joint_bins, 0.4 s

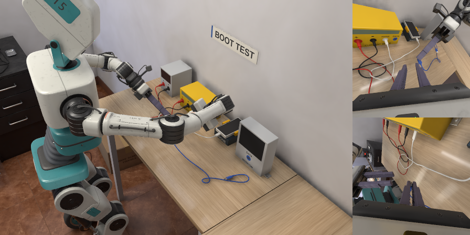R joints 89 37 -101 61 -41 92 -8, 475 -169 93, -44 57 -70, 28 -65 -71, 7. L joints 60 21 -69 124 -142 78 89, 431 -89 123, 48 -55 -69, -18 -83 53, 30. Torso joints 334. Base. Camera -68 -1217 1109, 34 69 -63, 90 -44 0

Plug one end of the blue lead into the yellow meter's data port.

114 148 137 154 154 94 162 0 128 128 128 128 128 128 128 60 127 128 128 128
